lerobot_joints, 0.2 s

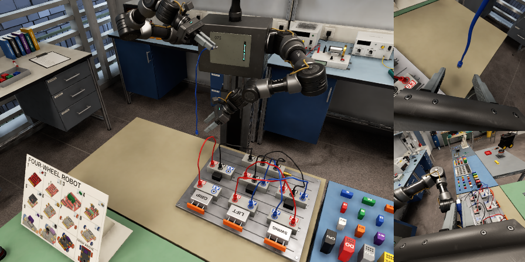R joints 109 26 -62 99 -59 21 104, 505 27 563, 12 86 -50, 99 -14 0, 12. L joints 92 27 -111 121 -27 -23 -80, 476 -5 158, 26 -66 -71, -93 -37 0, 64. Torso joints 812. Base. Camera 1432 354 940, -72 -31 -62, -37 93 -4
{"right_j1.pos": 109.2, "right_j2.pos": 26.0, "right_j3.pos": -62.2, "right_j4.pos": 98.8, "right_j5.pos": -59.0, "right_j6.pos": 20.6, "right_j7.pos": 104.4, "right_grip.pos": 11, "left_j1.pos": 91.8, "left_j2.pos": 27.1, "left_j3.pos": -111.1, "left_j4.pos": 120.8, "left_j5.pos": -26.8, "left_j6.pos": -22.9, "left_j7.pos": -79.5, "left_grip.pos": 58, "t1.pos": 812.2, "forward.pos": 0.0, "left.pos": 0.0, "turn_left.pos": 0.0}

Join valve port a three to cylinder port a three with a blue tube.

{"right_j1.pos": 109.2, "right_j2.pos": 26.0, "right_j3.pos": -62.3, "right_j4.pos": 98.8, "right_j5.pos": -59.0, "right_j6.pos": 20.6, "right_j7.pos": 104.3, "right_grip.pos": 0, "left_j1.pos": 91.8, "left_j2.pos": 27.1, "left_j3.pos": -111.1, "left_j4.pos": 120.8, "left_j5.pos": -26.8, "left_j6.pos": -22.9, "left_j7.pos": -79.5, "left_grip.pos": 58, "t1.pos": 812.2, "forward.pos": -0.1, "left.pos": 0.0, "turn_left.pos": 0.0}
